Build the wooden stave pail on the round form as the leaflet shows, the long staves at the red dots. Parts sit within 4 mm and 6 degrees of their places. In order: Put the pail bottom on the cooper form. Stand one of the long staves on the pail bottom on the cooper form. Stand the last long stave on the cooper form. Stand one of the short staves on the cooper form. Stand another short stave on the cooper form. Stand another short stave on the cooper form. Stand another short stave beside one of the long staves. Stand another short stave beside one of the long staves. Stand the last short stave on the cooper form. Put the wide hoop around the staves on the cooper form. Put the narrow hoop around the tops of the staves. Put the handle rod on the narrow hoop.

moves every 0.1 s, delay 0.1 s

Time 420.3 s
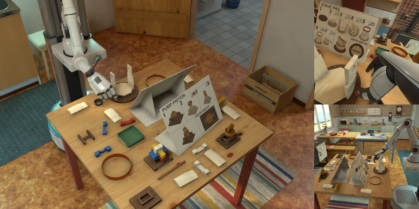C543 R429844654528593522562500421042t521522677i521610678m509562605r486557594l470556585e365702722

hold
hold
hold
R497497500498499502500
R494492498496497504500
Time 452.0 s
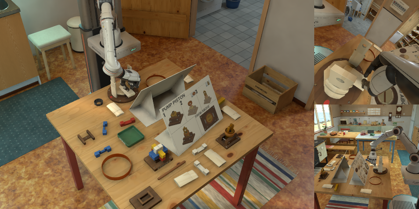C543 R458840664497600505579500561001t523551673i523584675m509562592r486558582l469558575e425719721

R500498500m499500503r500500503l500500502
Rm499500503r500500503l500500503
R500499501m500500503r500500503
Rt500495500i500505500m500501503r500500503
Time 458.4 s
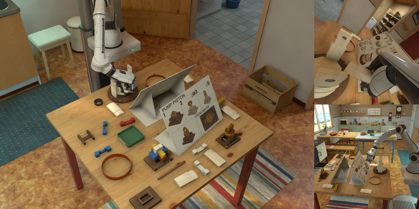C543 R456832645511599489598491516014t522542676i522593679m509562600r486558589l470556581e418714726

R466481464482519496500
R460489467481516499500t500500501m500500502r500500501l501500501
R457498470481511502500
R457505475482507504500
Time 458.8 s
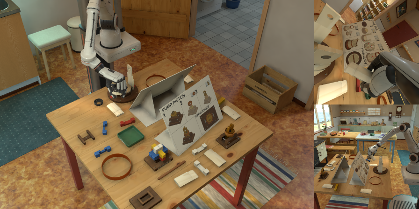C543 R443825630510593465599487494014t522541676i522592678m509561602r486558591l470556582e412709733

R458513479485504506500l500500501
R458520481486502507500r500499501
R459527483487501507500
R460532487489502507500
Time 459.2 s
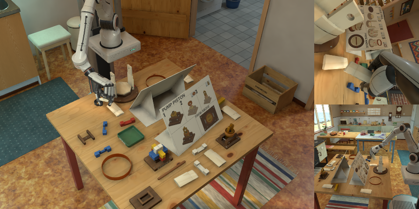C543 R421831617500581442599493489015t521541677i522593678m509561603r486557592l470556583e406711731

R463538492492502507500
R470538496494501506500
R479535499496500505500
R488528501497501504500
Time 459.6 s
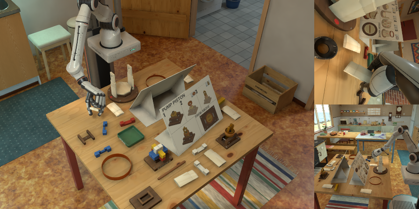C543 R406847613492574434599500488015t521541677i522593678m509561603r486557592l470556583e399719723

R495517501
R499509502500500501500
hold
hold
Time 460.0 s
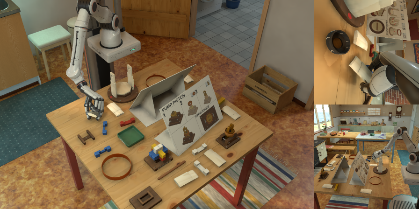C543 R404854613490573433599502488015t521541677i522593678m509561603r486557592l470556583e397724719

hold
R501499501
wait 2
R500501501
R500503501
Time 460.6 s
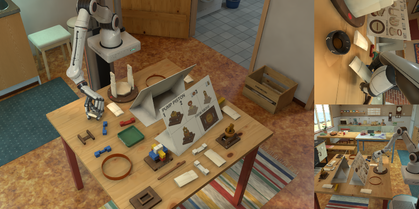C543 R404854613490573433599502488015t521541677i522593678m509561603r486557592l470556583e397724719

R500504501
R501504501
R501504501
R500504501
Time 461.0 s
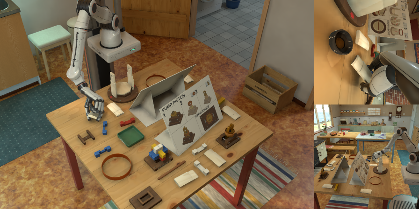C543 R404857613490573433599502488015t521541677i522593678m509561603r486557592l470556583e397725718

R500503501
R500503501
hold
R500499501
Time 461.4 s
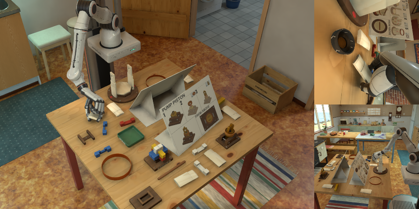C543 R404858613490573432599502488015t521541677i522592678m509561603r486557592l470556583e396726717

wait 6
Rt500500499i500499500
Rt500499500i500501500
Rt500498500i500502500
Rt500497500i500503500
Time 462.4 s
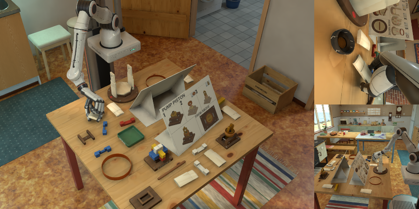C543 R404858613490573433599502488015t521541676i522593678m509561603r486557592l470556583e396726717

Rt500497500i500504500
Rt500491500i500510500
Rt500487500i499517500m500500501r500500501l500500501
Rt500484500i499524500m500500502
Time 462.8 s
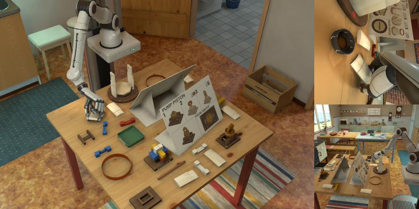C543 R404858613490573433599502488022t521536677i522597677m509561603r486557592l470556583e396726717

Rt500487500i500524500
Ri501517499
hold
Ri500502500l501500500
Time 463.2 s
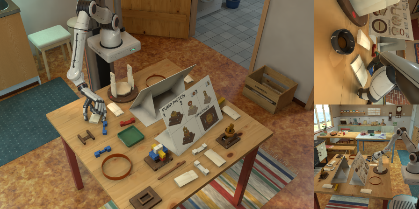C543 R404858613490573433599502488053t521519677i521625677m509561605r486557593l469556584e396726717

Ri500493501
Ri500490501
Ri500490501
Ri500493501
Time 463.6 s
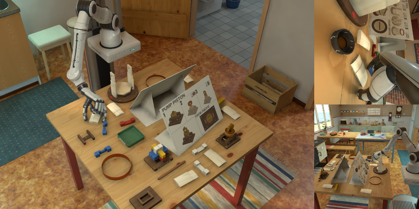C543 R404858613490573433599502488053t521518677i522622678m509561605r486557593l470556584e396726717

R500498501i500495500
R500494501i500496500
R500489501i500499500
R500485501
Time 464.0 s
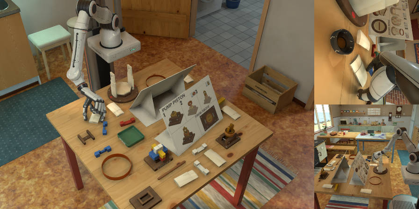C543 R404857613490573433599502488049t521518677i521615678m509561605r486557593l470556584e396725718

R501485501
R501491501
hold
R500499501
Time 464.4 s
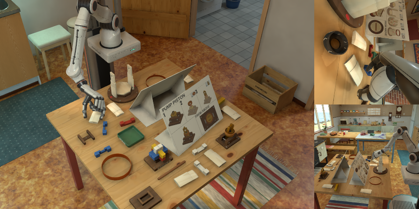C543 R404852613490573433599502488049t521518677i521615678m509561605r486557593l470556584e397722720

hold
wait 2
R496496501500503498500
R491493502500507495500
R485488504501512491500
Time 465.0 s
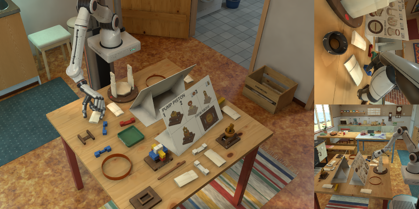C543 R403851613490573433599501486049t521518677i521615678m509561605r486557593l470556584e397722720

R480484505502516487500
R476480505502520484500
R475480507503523482500
R475480508504524480500
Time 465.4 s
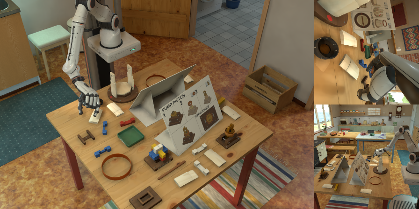C543 R395845615489577438591484463049t521518677i521615678m509561605r486557593l470556584e394719725

R475481509504524480500
R475481509504524481500
R475482508504524481500
R475484506504524481500
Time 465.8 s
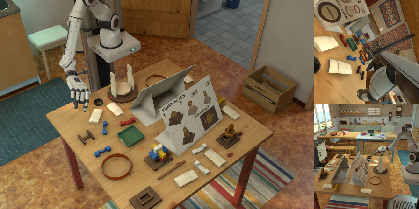C543 R384837619493584446563462432049t521518677i521615678m509561605r486557593l470556584e392714732

R477486505504523481500
R480488505503521482500
R485490504502517485500
R490493502502512489500
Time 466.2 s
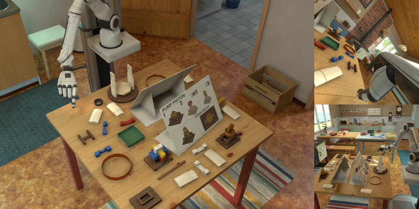C543 R374831621502588452523453415049t521518677i521615678m509561605r486557593l470556584e392711737

R495495501501507494500
R498497501501504498500
hold
hold
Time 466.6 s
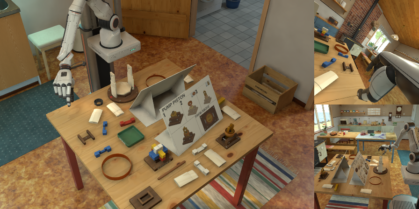C543 R371829622506589454506454412049t521518677i521615678m509561605r486557593l470556584e392710738

hold
B499503500
B497511500
B493523500
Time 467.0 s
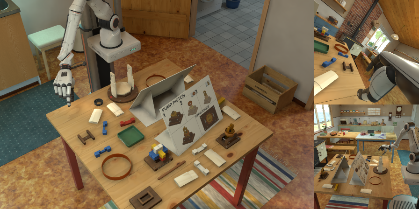C543 R371830623506589454506454411049t521518677i521615678m509561605r486557593l470556584e393710739

B489535500
R501498502499500500500 B486545501
B483552501
B481557499
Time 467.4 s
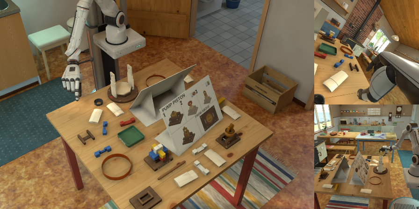C543 R383829636506589454507454412049t521518677i521615678m509561605r486557593l470556584e401709751

B479559499
B480559501
B483557501
B486551501
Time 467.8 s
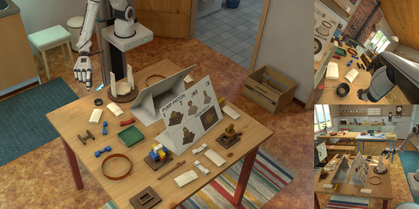C543 R396829660506588454506453412049t521518677i521615678m509561605r486557593l470556584e416710773

B488543501
R500500500 B490533500
B493523500
B497510500
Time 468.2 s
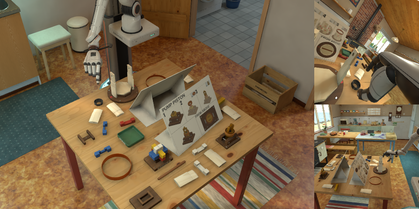C543 R407829675506588453506453412049t521518677i521615678m509561605r486557593l470556584e428710790

hold
hold
hold
hold
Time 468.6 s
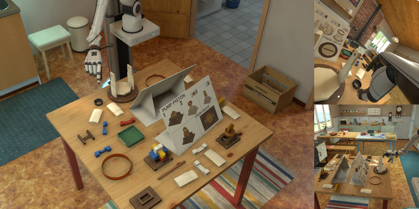C543 R408830676506588454506453412049t521518677i521615678m509561605r486557593l470556584e429710792

R501501503500502497500
R501503506501505494500
R502505510501509489500
R503506512501512484500
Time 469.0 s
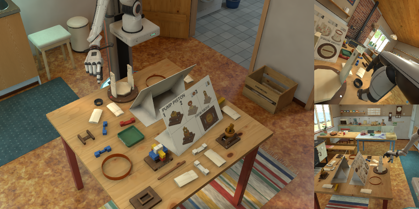C543 R408831677510588454499454411049t521518677i521615678m509561605r486557593l470556584e429710792

R503508514502515480500
R503508515503518477500
R505508516503519476500
R507509516503518477500
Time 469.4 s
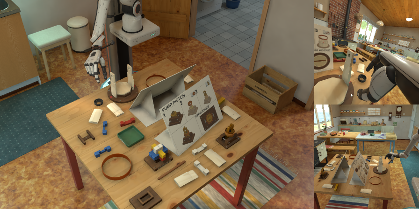C543 R410834683526584452463463415049t521518677i521615678m509561605r486557593l470556584e429709793

R509512515504519478500
R512516515505519478500
R513520513505516481500
R511523510504513485500
